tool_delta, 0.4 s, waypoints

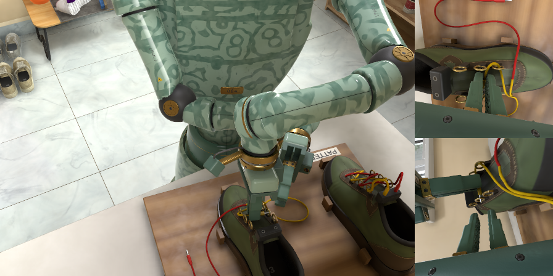R 150 729 483, -28 9 -96, -3 99 11, 14. L 92 722 448, 1 97 -25, -15 25 96, 6. Base. Camera 862, 0 75 66, 100 -1 0

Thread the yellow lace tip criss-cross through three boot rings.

R500500500 L498500500500500500494
